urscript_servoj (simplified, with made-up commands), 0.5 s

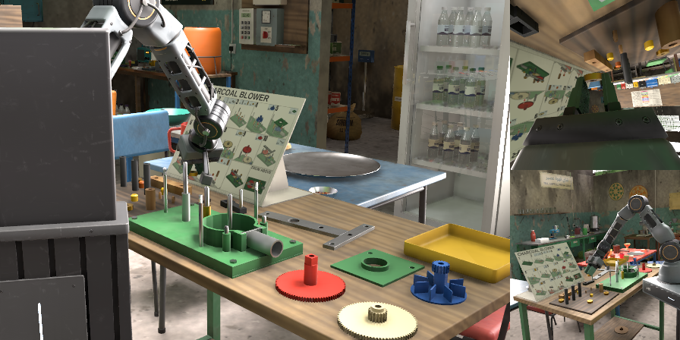R joints 54 29 115 71 42 55, 428 -302 106, 66 16 -73, -24 97 0, 23. Torso joints 474. Base. Camera -1087 -108 474, 95 -22 -24, -22 -97 1
servoj([0.9385, 0.5067, 2.0030, 1.2358, 0.7293, 0.9520])
rq_move(191)
set_torso([0.474])
set_base([0.000, 0.000, 0.0000])

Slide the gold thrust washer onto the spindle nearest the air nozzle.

servoj([1.2294, 0.3261, 2.1583, 1.0434, 0.9027, 0.8810])
rq_move(204)
set_base([0.000, 0.000, -0.0003])
